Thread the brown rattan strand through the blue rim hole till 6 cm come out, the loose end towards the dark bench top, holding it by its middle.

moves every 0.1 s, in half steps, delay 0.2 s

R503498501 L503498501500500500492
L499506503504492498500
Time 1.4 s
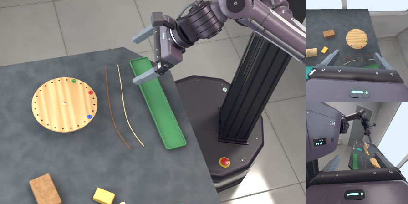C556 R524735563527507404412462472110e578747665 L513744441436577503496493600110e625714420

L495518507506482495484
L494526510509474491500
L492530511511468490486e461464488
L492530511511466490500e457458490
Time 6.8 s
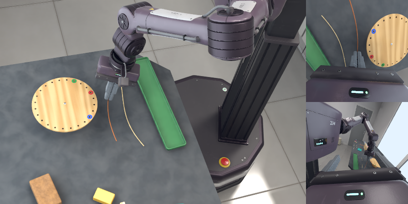C556 R524735563527507404412462472110e578747665 L498799451479596483402480509001e559692422

L486450485482526518500
L483452484482524518500
L481452485480524519500
L480452483479524517500e533488499
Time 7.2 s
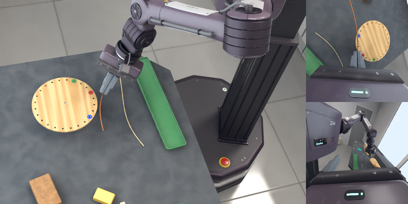C556 R524735563527507404412462472110e578747665 L495788448462589476410469531001e567689421

L480454483479526517500e538492499
L481456480480526519500e543498496
L482456482480524519500e545502491
L479458481480524519500e544504494
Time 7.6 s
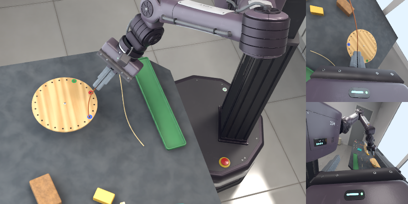C556 R524736563527507404412462472110e578747665 L490778444445579472423464552001e575687420

L479462481482526518500e547502499
L480464483482526518500
L480464483480526519500
L481468485480526519500
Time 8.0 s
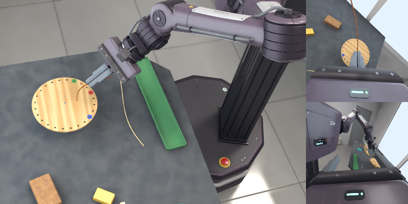C556 R524735563527507404412462472110e578747665 L485770440430566474439463570001e586687419

L481470485480524519500
L483472484480524519500
L484476486480526519500
L485478488480526519500
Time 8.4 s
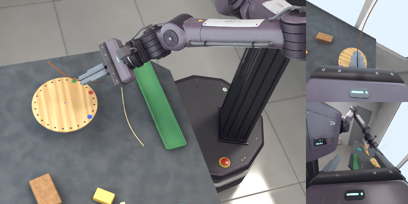C556 R524735563527507404412462472110e578747665 L480763437417552480459468585001e596686420

L487482488480526519500
L489484492483526520500
L492488493483526520500
L495492494480526519500
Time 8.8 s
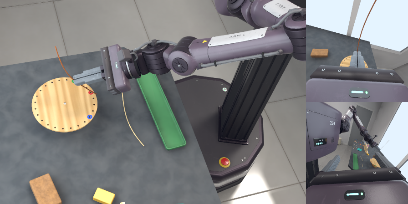C556 R524735563527507404412462472110e578747665 L477759434408537490480477595001e599686421

L496494496481524516500
L497498499485518514500
L500500500488514513500
L503500501495508507500
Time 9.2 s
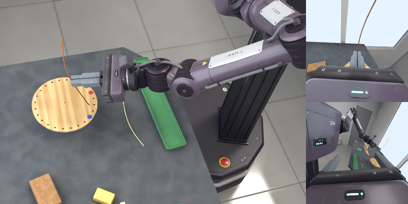C556 R524735563527507404412462472110e578747665 L475758432403525504501488599001e598689419

hold
hold
L501498502500500500500
hold
L505502497
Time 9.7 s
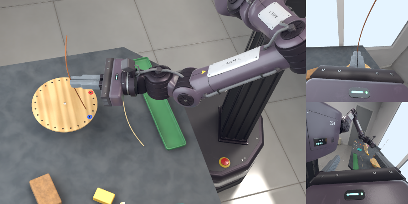C556 R524735563527507404412462472110e578747665 L475758432402521507506492600001e597691417

L511508490
L514510484
L513512487
L510514493
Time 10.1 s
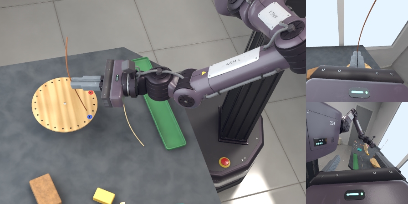C556 R524735563527507404412462472110e578747665 L476759431402521507506492600001e597691417

L506514499
L506512504
L505510506
L504508507
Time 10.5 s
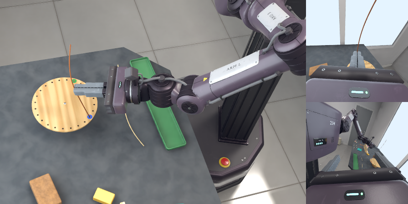C556 R524735563527507404412462472110e578747665 L477762429402521508506492600001e596692417

L503508505
L504508504
hold
hold
